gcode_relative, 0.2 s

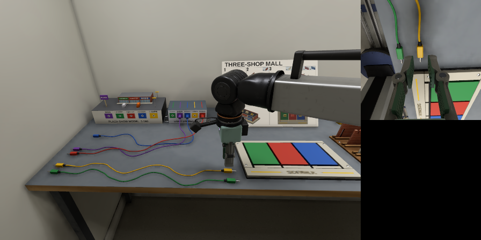R 545 -455 59, -8 0 -100, -1 -100 0, 22. Base. Camera 660 -56 421, 6 -87 -49, -100 -5 -3

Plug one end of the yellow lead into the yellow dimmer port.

G4 P0
